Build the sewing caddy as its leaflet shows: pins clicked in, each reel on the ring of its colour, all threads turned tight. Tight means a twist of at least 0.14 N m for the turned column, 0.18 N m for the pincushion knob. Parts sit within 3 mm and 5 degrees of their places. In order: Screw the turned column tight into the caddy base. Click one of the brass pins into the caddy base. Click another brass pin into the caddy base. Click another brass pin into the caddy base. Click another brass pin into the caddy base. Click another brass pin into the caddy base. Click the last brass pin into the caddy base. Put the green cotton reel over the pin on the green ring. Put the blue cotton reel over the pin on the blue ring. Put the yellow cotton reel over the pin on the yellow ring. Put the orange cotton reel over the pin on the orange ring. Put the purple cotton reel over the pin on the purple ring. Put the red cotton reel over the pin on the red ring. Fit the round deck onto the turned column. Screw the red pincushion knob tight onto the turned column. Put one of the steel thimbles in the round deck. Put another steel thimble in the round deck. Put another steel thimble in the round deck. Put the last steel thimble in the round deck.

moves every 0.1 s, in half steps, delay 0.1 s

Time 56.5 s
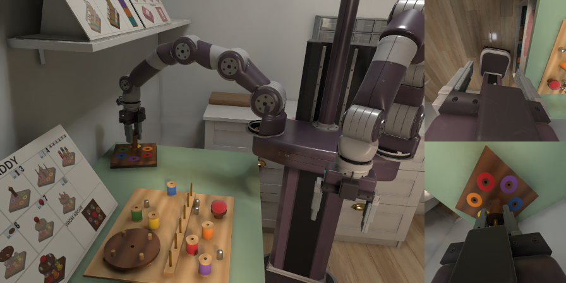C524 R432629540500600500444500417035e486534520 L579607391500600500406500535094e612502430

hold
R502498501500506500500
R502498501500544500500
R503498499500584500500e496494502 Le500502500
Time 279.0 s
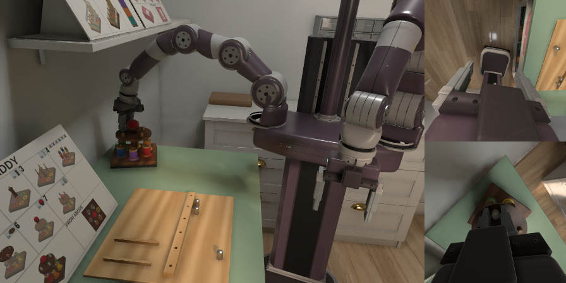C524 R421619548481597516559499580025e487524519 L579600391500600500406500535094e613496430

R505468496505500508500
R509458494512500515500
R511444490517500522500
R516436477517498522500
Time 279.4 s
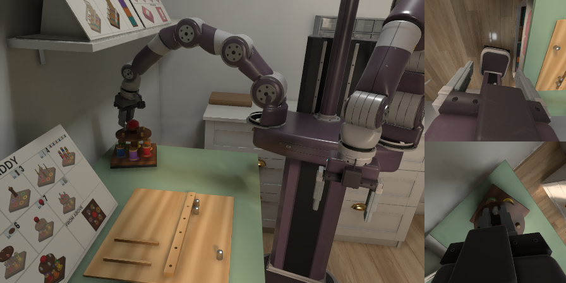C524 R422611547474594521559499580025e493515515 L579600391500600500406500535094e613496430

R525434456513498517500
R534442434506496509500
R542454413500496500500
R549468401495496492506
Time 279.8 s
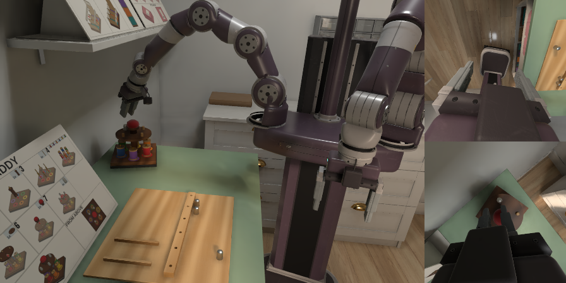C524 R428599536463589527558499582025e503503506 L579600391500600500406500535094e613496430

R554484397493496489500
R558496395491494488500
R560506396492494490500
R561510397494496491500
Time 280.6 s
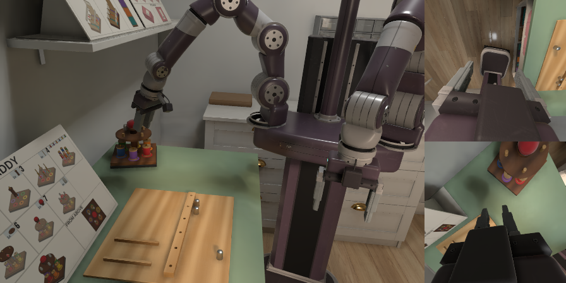C524 R450598496470594519552499585031e516495491 L579600391500600500406500535094e613496430

R563520402495496492500
R564522401497496493500
R566524400496494495500
R565524402494494494500
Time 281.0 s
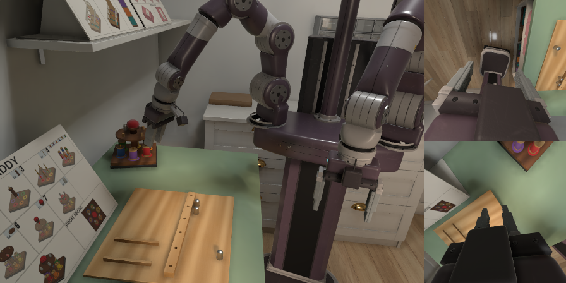C524 R465603473473595516549499587031e523496480 L579600391500600500406500535094e613496430

R564526403494494494500
R564528403496496495500
R566530404496496495500
R568532405496494495500
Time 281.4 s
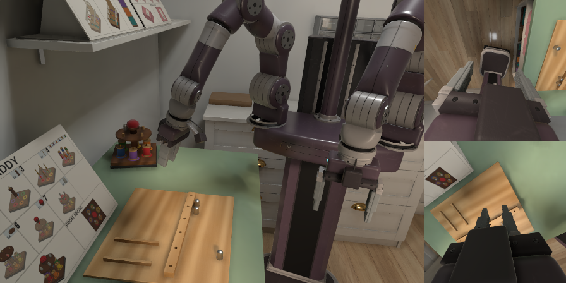C524 R478609453475596514545499589031e526499471 L579600391500600500406500535094e613496430

R567536407496494495500
R566538409
R567542410498496496500
R568546413498494496500
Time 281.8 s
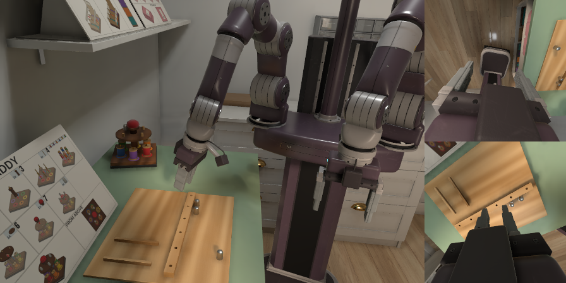C524 R492617434476596512543499590031e529505458 L579600391500600500406500535094e613496430

R567550414
R568554417497496498500
R566554419497494498500
R561550427
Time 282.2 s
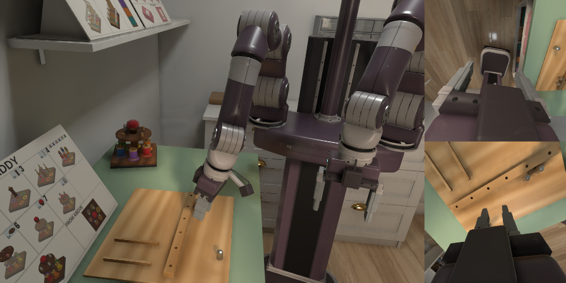C524 R506628416477597511539499592031e535515444 L579600391500600500406500535094e613496430

R551542440
R535532458498498499500
R519522477
R509514489
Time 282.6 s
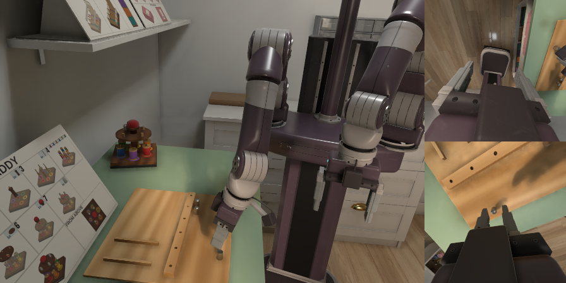C524 R515636405476597510538499593031e539523437 L579600391500600500406500535094e613496430

R504510498
hold
hold
hold
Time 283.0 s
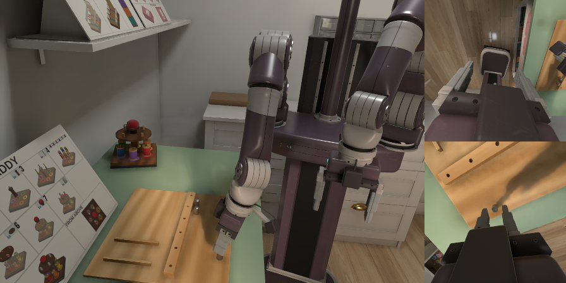C524 R515638404477597510537500593031e539524437 L579600391500600500406500535094e613496430

hold
hold
R499500502
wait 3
R497510501
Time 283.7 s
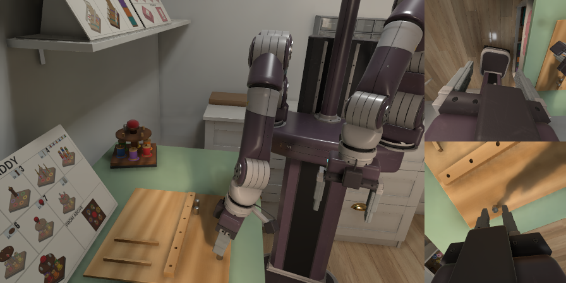C524 R515638404477597510537500593031e538524437 L579600391500600500406500535094e613496430

R494524501498502499500
R494532501
R498532503500502500500
R501520503
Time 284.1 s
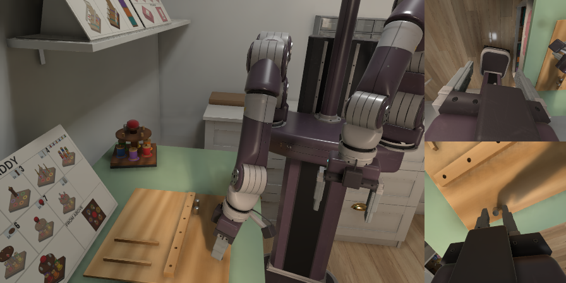C524 R514643404478597509538500592031e537529434 L579600391500600500406500535094e613496430

hold
hold
R502498501500500500469
hold
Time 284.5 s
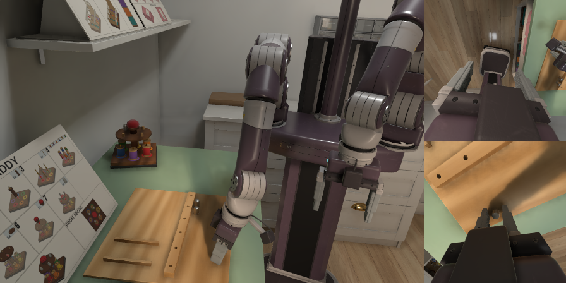C524 R514645404477597510539500592031e537530434 L579600391500600500406500535094e613496430

hold
hold
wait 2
R501492503
R496486507498498499500
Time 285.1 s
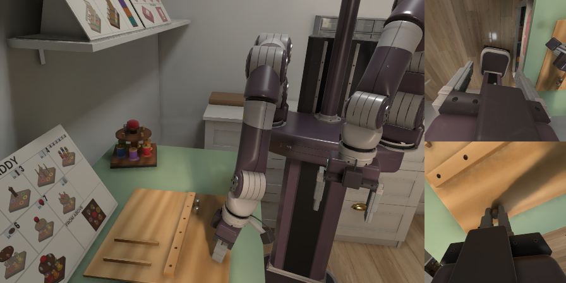C524 R514645404478597510539500592016e537530434 L579600391500600500406500535094e613496430

R485482521498494496500
R471480539496490491500
R456474560495486485500e450456535 Le498502499
R445470579496482483500
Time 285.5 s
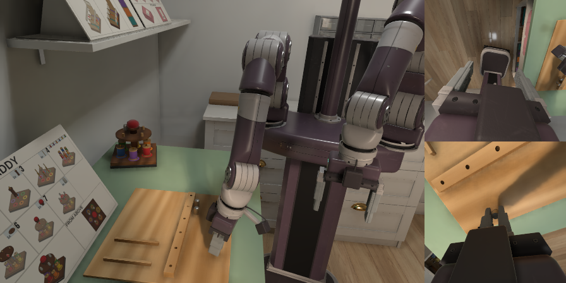C524 R510641410482598506534500594016e531523440 L579600391500600500406500535094e613496430

R438468589497478486500
R437470590498474492500
R437470590499474494500
R436468592499474497500
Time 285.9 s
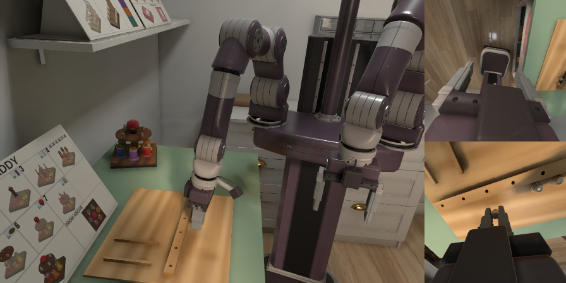C524 R498636425490599501520501598016e521515449 L579600391500600500406500535094e613496430

R435468594500472500500
R435470594502472504500
R435470594504472505500
R437470595506472506500
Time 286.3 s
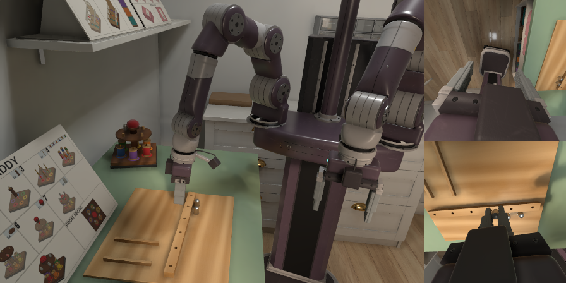C524 R482629447491600497497502600016e510507466 L579600391500600500406500535094e613496430

R435470594505472508500
R435470594503470507500
R434472596501470506500
R434472596500472507500
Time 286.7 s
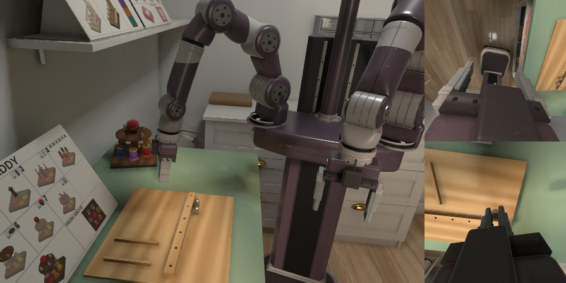C524 R468623466487599496476501597016e505503480 L579600391500600500406500535094e613496430

R435474594499472509500
R435474594498472511500
R435476594498472511500
R437478590496472510500
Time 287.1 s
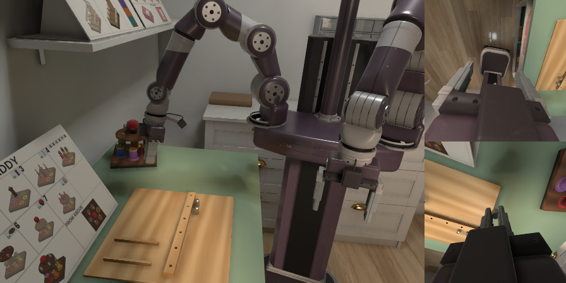C524 R454618485483598491456501590016e502504494 L579600391500600500406500535094e613496430

R443482580498476508500
R455486566499482506500
R467490550501486503500
R473492540501488503500
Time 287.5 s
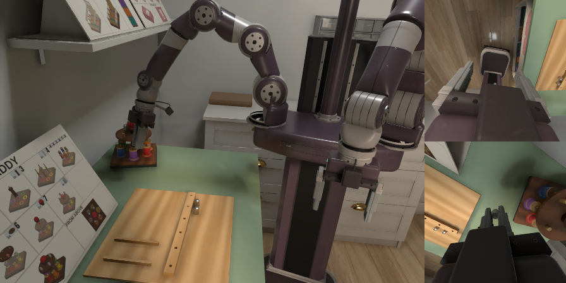C524 R443615501481597486442501582016e499507503 L579600391500600500406500535094e613496430

R478492536501490503500
R478492536499492502500
R480494537499492502500
R480496537500490500500
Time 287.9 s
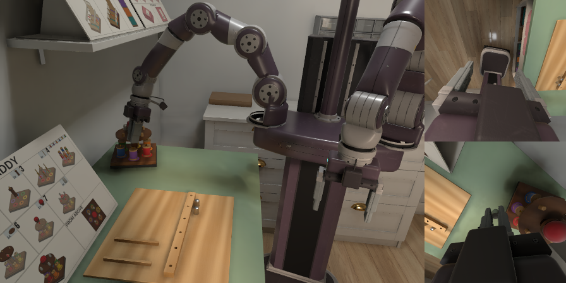C524 R437614508481597484437501577016e497510508 L579600391500600500406500535094e613496430

R478494536502490501500
R480496537502492501500
R481496535502492501500
R480496537500492500500
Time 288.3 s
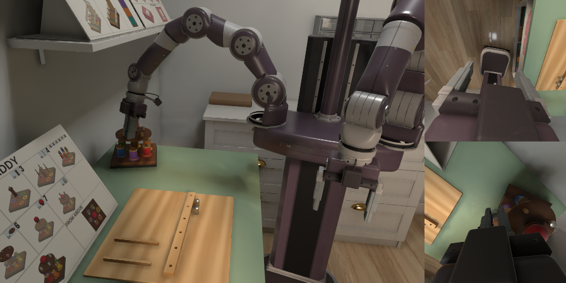C524 R432614516482597483431500573016e494513512 L579600391500600500406500535094e613496430

R480496537500492500500
R480496537502492501500
R480496537502492501500
R481496535502492501500
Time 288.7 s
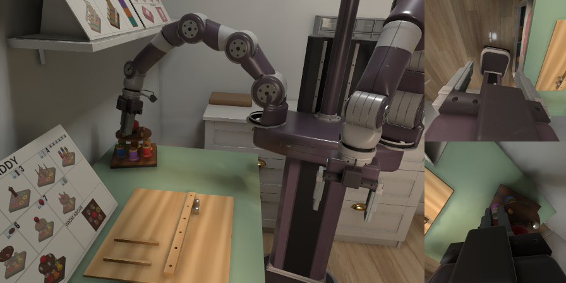C524 R427613524483597482427500568016e491518516 L579600391500600500406500535094e613496430

R483498532502492501500
R487500525500494500500
R493502515
hold
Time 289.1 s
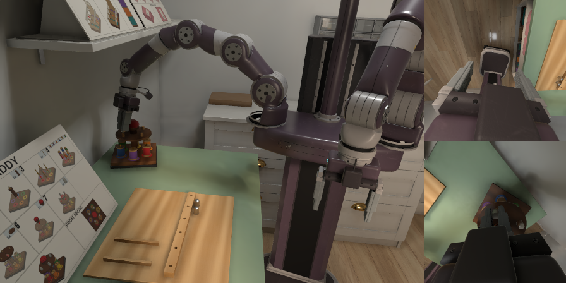C524 R424613529485597481424500565016e489522519 L579600391500600500406500535094e613496430

R500500500502500501500
hold
R503498499
hold
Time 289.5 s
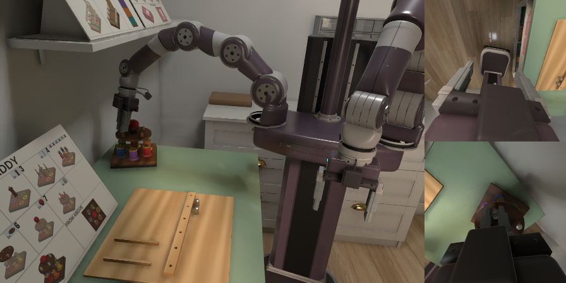C524 R423614530485597482423500564016e488523519 L579600391500600500406500535094e613496430

hold
R503504499
R502510497
R502516497
R501518498
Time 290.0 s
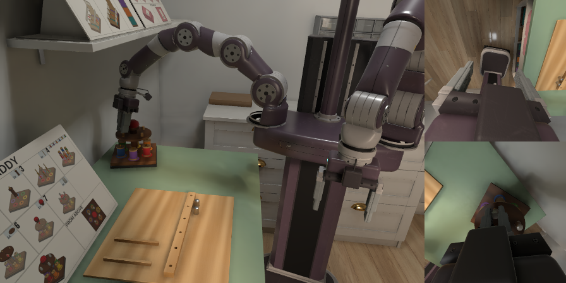C524 R423616529485597482423500564016e488524519 L579600391500600500406500535094e613496430

R503516499
R503512499
R503506499
hold
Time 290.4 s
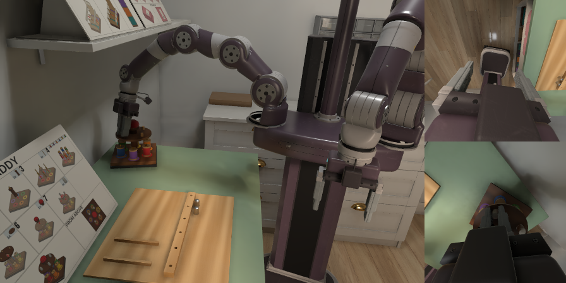C524 R423619529485597482423500564016e487525519 L579600391500600500406500535094e613496430

hold
R502502501500500500510
R502502501500500500509
hold
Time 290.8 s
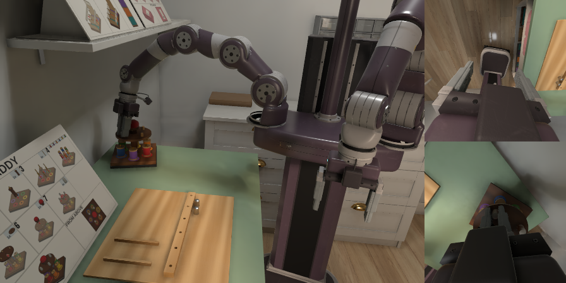C524 R423619529485597482423500564026e487526520 L579600391500600500406500535094e613496430

hold
R503496499
R503488499
R503478499
R504468500498500503500
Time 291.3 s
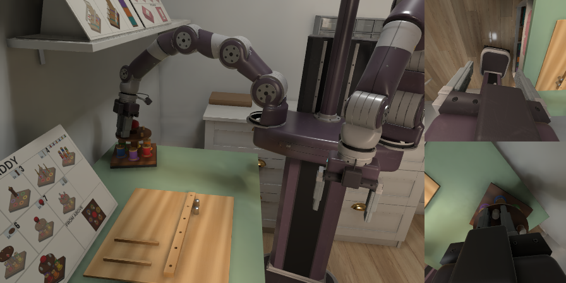C524 R423618529485597482423500564025e488524519 L579600391500600500406500535094e613496430

R509466496494502506500
R516474489492504505500
R525484478495508504500
R542494458499514502500
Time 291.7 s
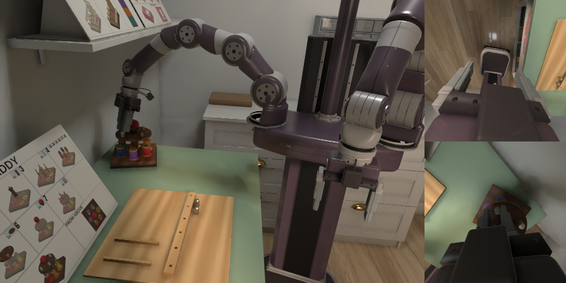C524 R426613528481596479425500566025e492518519 L579600391500600500406500535094e613496430

R557502439501520498500
R566508428503524495500
R570510421505526491503
R571514419506528490500
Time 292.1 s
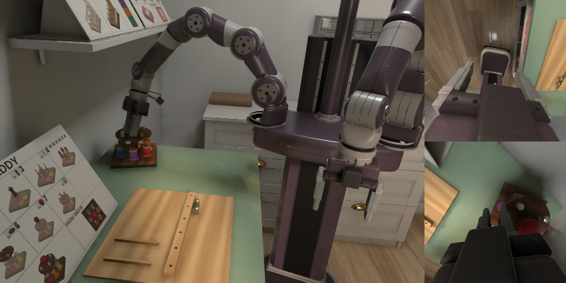C524 R438614515479596484436499577025e499508509 L579600391500600500406500535094e613496430

R571516419505528489500
R572516418505528489500
R574516419505526489500
R573516420503526488500
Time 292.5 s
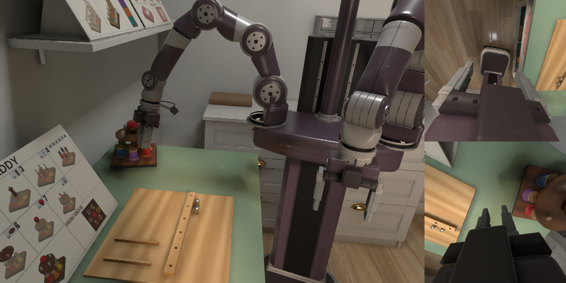C524 R451617500483598491451499587028e502504500 L579600391500600500406500535094e613496430

R574514419503528488500
R574514419503528488500
R575514420502526489500
R577518421500526488500
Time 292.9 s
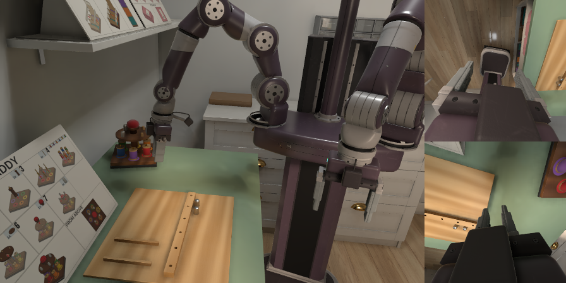C524 R468620481490599498472499596028e507501486 L579600391500600500406500535094e613496430

R576522422499526490500
R573530423500526493500
R575536424500524493500
R572540425497522493500
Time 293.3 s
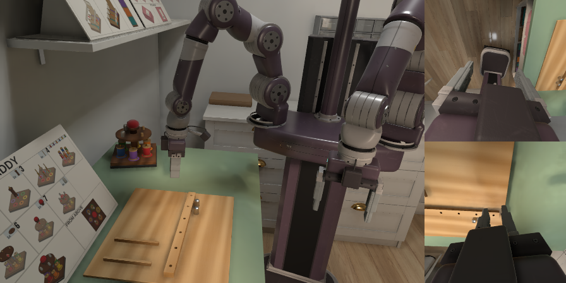C524 R482625467495600500488499599028e509503477 L579600391500600500406500535094e613496430

R569542430497522493500
R559538442499518494500
R544530455498514496500
R527522475497508498500
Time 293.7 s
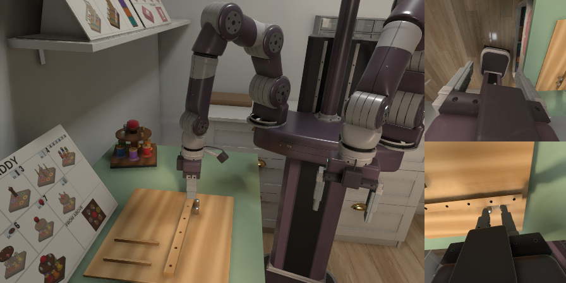C524 R497634452499600501505499600028e512510462 L579600391500600500406500535094e613496430

R512514488
R505508496
R503506499
hold
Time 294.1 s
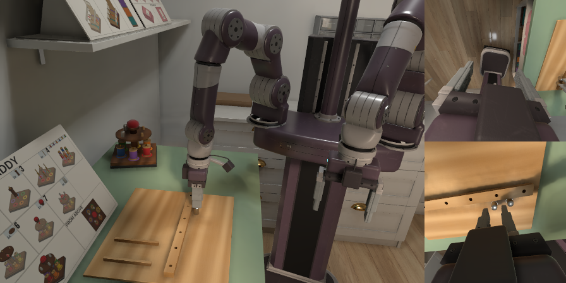C524 R499637449500600500508500600028e512512460 L579600391500600500406500535094e613496430

hold
hold
R503512499
R506526499
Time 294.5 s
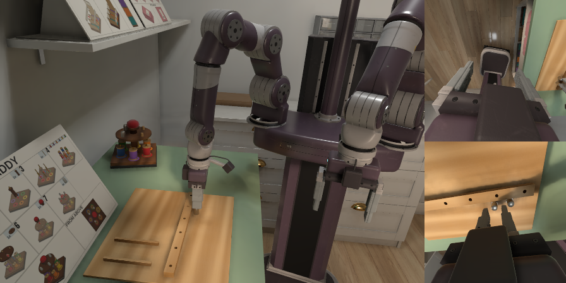C524 R499638449500600500507500600028e511513459 L579600391500600500406500535094e613496430

R506532499
R504530500
R502518501
R503504502500500500500
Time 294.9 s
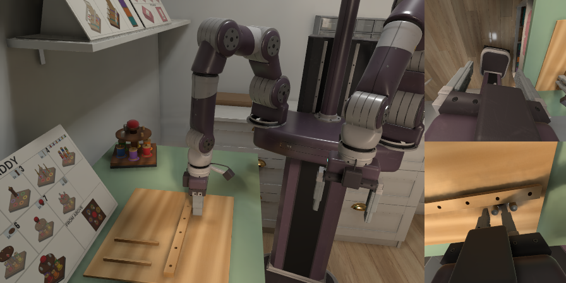C524 R500645449500600500507500600028e509519457 L579600391500600500406500535094e613496430

R502498501
R502498501500500500472
hold
hold
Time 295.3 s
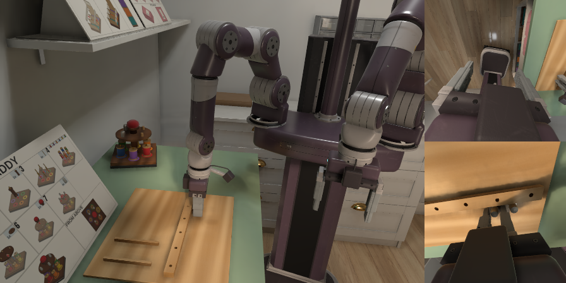C524 R500645449500600500507500600016e509519457 L579600391500600500406500535094e613496430

hold
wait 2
R502486501
R500472504
R492452516
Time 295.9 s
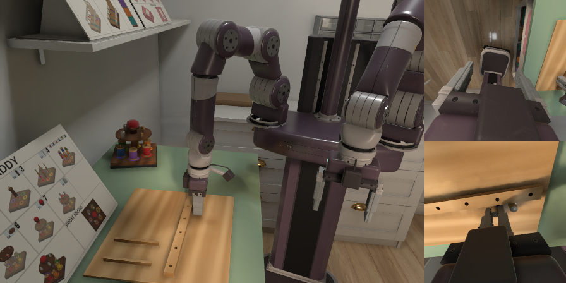C524 R500643449500600500507500600016e510516458 L579600391500600500406500535094e613496430

R483438534500498500500
R468440560500494500500
R457452581501494498500
R451462592503492499500
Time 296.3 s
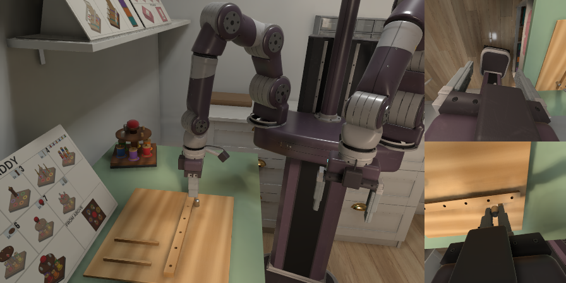C524 R493631460501600499504501600016e510506470 L579600391500600500406500535094e613496430

R448468595503492502500
R447472597503492502500
R449474598503490499500
R449474598503490499500
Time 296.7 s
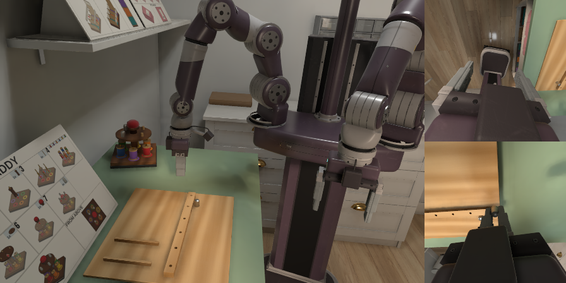C524 R483626477500600499499501600016e508503482 L579600391500600500406500535094e613496430

R446474598503490502500
R448476600503490502500
R449476598502490501500
R449476598503492499500
